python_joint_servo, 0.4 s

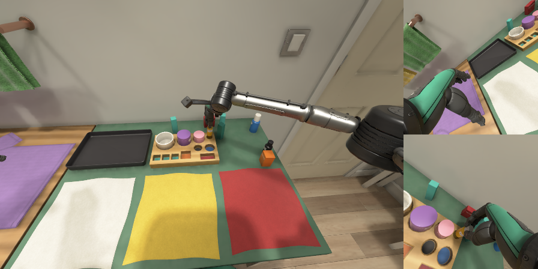R joints 88 35 -87 93 45 -68 66, 615 -86 889, 5 -1 -100, 100 1 5, 7, tips 16 34 125, 24 54 125, 6 58 126, -10 43 56, -22 42 51. L joints 107 125 -83 136 89 -67 11, 330 432 1009, -1 1 -100, -100 0 1, 96, tips 15 12 123, 21 -106 124, 4 -106 125, -13 -107 122, -28 -104 102. Torso joints 228. Base. Head -5 36. Camera 149 -7 1282, 71 -7 -70, -9 -100 1
right.servo_j([1.530, 0.609, -1.524, 1.628, 0.782, -1.190, 1.152])
right.gripper.move(0.007)
right.move_thumb(0.016, 0.034, 0.125)
right.move_index(0.024, 0.054, 0.125)
right.move_middle(0.006, 0.058, 0.126)
right.move_ring(-0.010, 0.043, 0.056)
right.move_little(-0.022, 0.042, 0.051)
left.servo_j([1.862, 2.183, -1.449, 2.368, 1.555, -1.174, 0.200])
left.gripper.move(0.096)
left.move_thumb(0.015, 0.012, 0.123)
left.move_index(0.021, -0.106, 0.124)
left.move_middle(0.004, -0.106, 0.125)
left.move_ring(-0.013, -0.107, 0.122)
left.move_little(-0.028, -0.104, 0.102)
torso.move(0.228)
base.move(0.000, 0.000, 0.000)
head.move(-0.087, 0.630)

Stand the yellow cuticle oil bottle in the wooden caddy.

right.servo_j([1.525, 0.609, -1.527, 1.630, 0.767, -1.185, 1.161])
right.gripper.move(0.000)
right.move_thumb(0.016, 0.047, 0.121)
right.move_index(0.023, 0.050, 0.124)
right.move_middle(0.006, 0.049, 0.122)
head.move(-0.087, 0.628)
